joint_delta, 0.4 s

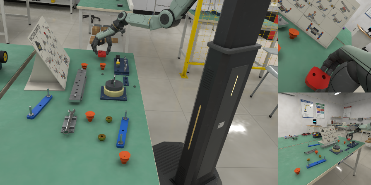R joints -15 25 59 34 -61 -62, 640 271 853, 2 4 -100, 41 91 5, 49, tips 19 21 149, 31 89 150, 8 89 150, -14 52 67. Torso joints 790. Base. Camera -740 1007 1432, 69 -54 -48, -57 -82 11

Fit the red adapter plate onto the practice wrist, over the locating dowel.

R437395709443447638485t501519497i499490499m500491498r500500500 B500500500
